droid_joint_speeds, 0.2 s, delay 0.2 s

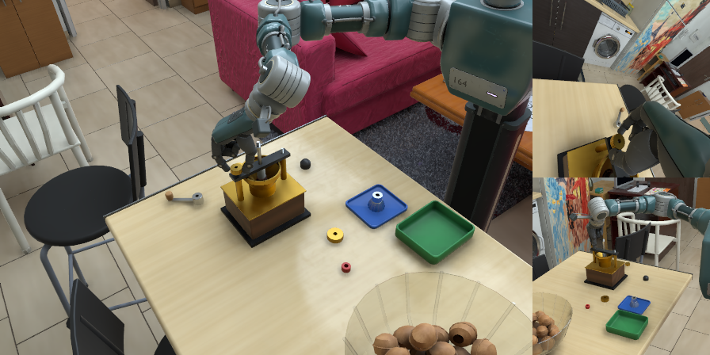R joints 94 38 -86 91 57 -105 99, 623 -191 173, 0 0 -100, 60 -80 0, 13, tips 15 27 124, 15 67 125, 6 43 74, -9 40 66, -21 39 59. Torso joints 680. Camera 1013 424 796, -45 -59 -67, -76 65 -7

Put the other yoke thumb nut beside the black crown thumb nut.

[-0.01, 0.34, 0.04, 0.41, -0.13, 0.59, -0.87, 1.00, 0.002, 0.030, -0.014, 0.003, -0.036, -0.013, 0.000, 0.000, -0.008, 0.000, 0.000, 0.000, 0.000, 0.002, -0.005, -0.001]
